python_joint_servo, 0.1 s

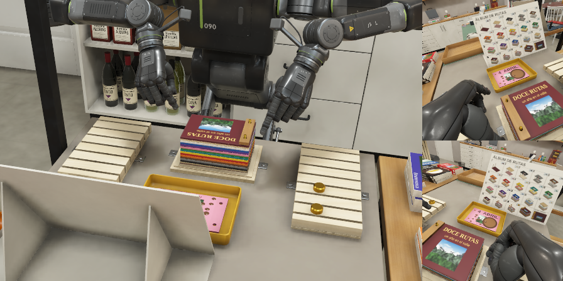R joints 99 40 -83 118 -120 67 -90, 505 -28 928, -1 42 -91, 100 2 0, 0, tips 21 44 81, 18 47 124, 6 43 74, -10 40 66, -23 39 60. L joints 124 66 -112 121 76 -47 73, 499 193 927, 1 -43 -91, -100 -2 0, 72, tips 15 12 123, 15 -105 124, 6 -44 74, -10 -40 66, -22 -39 59. Torso joints 191. Camera 1547 304 1531, -82 -19 -54, -24 97 2
right.servo_j([1.725, 0.694, -1.452, 2.051, -2.101, 1.169, -1.566])
right.gripper.move(0.000)
right.move_thumb(0.021, 0.044, 0.081)
right.move_index(0.018, 0.047, 0.124)
right.move_middle(0.006, 0.043, 0.074)
right.move_ring(-0.010, 0.040, 0.066)
right.move_little(-0.023, 0.039, 0.060)
left.servo_j([2.159, 1.150, -1.962, 2.113, 1.320, -0.819, 1.268])
left.gripper.move(0.072)
left.move_thumb(0.015, 0.012, 0.123)
left.move_index(0.015, -0.105, 0.124)
left.move_middle(0.006, -0.044, 0.074)
left.move_ring(-0.010, -0.040, 0.066)
left.move_little(-0.022, -0.039, 0.059)
torso.move(0.191)

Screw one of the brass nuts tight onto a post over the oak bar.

right.servo_j([1.725, 0.691, -1.455, 2.055, -2.114, 1.163, -1.578])
right.move_index(0.017, 0.047, 0.125)
right.move_middle(0.006, 0.044, 0.074)
right.move_ring(-0.010, 0.040, 0.067)
left.servo_j([2.163, 1.143, -1.962, 2.109, 1.307, -0.836, 1.288])
left.gripper.move(0.069)
left.move_thumb(0.015, 0.011, 0.123)
left.move_index(0.015, -0.104, 0.124)
left.move_middle(0.006, -0.044, 0.075)
left.move_ring(-0.010, -0.040, 0.065)
left.move_little(-0.021, -0.039, 0.059)
